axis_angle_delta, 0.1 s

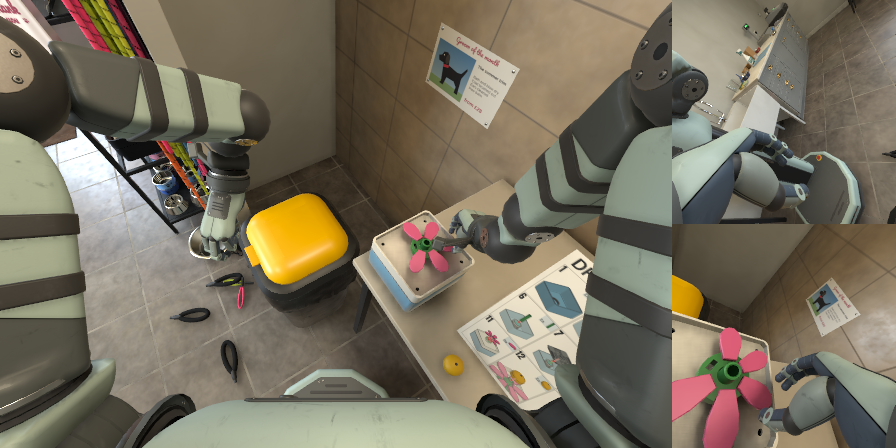R 432 -258 160, 1 1 -100, 97 -23 1, 34, tips 13 16 105, 20 63 106, 5 62 105, -8 33 53. L 389 199 230, 1 0 -100, 96 -28 0, 34, tips 12 -16 105, 20 -63 105, 6 -63 105, -9 -34 55. Base. Head 0 57. Camera 126 -1 702, 54 0 -84, 0 -100 0

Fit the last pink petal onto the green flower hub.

right position: 1.4 -1.5 1.9; rotation: -0.07 0.00 -1.00 7.0; thumb: 0.0 0.0 0.0; index: 0.0 -0.1 0.0; middle: 0.0 0.0 0.0; ring: 0.0 0.0 0.3
left position: -0.1 0.0 0.0; thumb: 0.0 0.0 0.0; index: 0.0 0.0 0.0; middle: 0.0 0.1 0.0; ring: 0.0 0.0 0.0
base: 0.0 0.0 0.0
head: -0.1 0.0
